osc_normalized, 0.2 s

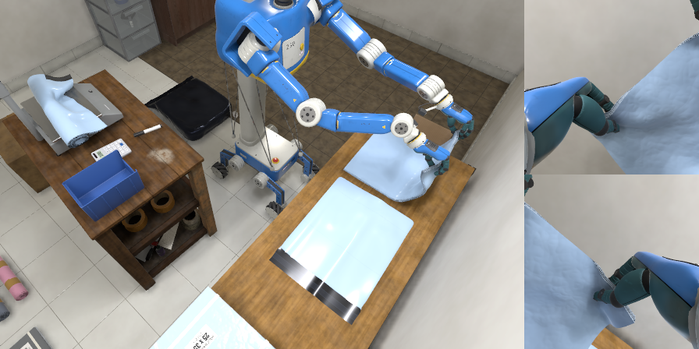R 872 -133 1006, 46 0 -89, 89 1 46, 4, tips 26 27 126, 21 50 126, 6 43 123. L 870 78 1008, 46 0 -89, -89 -1 -46, 5, tips 5 -29 125, 21 -45 124, 9 -53 128. Base. Camera 805 -1058 1967, -35 44 -83, 77 64 1

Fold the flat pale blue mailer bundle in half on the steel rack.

[0.000, 0.000, 0.000, 0.000, 0.000, 0.000, 1.00, 0.000, 0.000, 0.000, 0.000, 0.000, 0.000, 0.000, 0.000, 0.000, 0.000, 0.000, 0.000, 0.000, 0.000, 0.000, 1.00, 0.000, 0.000, 0.000, 0.000, 0.000, 0.000, 0.000, 0.000, 0.000, 0.000, 0.000, 0.000]
